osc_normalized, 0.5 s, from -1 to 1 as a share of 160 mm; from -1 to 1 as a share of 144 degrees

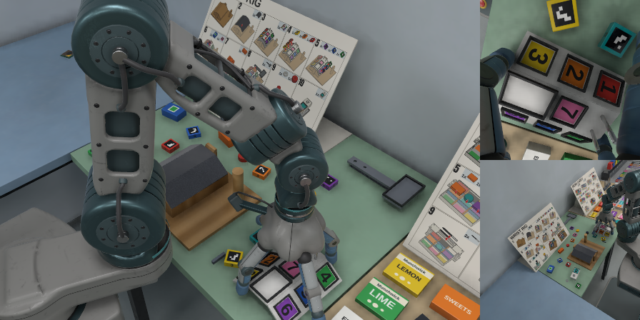R 409 -209 32, 0 0 -100, 93 -36 0, 149, tips 0 -84 158, 117 0 145, 0 84 158, -117 0 145. Base. Camera 16 -527 747, 49 55 -67, 74 -67 -1

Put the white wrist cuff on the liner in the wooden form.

[-0.001, 0.009, 0.145, 0.000, 0.000, -0.003, -0.66, 0.000, -0.021, 0.000, -0.057, 0.000, 0.036, 0.000, 0.030, -0.001, 0.057, 0.000, 0.036, 0.000, 0.000, 0.000]
